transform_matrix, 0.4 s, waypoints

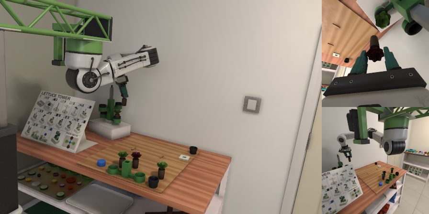R 865 143 284, 25 -23 -94, 66 75 0, 44. Base. Camera -458 -707 570, 89 40 -21, 43 -90 10
matrix: -0.707 0.660 0.254 0.865 0.620 0.751 -0.227 0.143 -0.341 -0.003 -0.940 0.284; gripper: 0.044
base: 0.000 0.000 0.000

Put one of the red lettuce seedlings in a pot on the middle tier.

matrix: -0.871 0.374 0.317 0.938 0.351 0.927 -0.129 0.219 -0.343 -0.001 -0.939 0.333
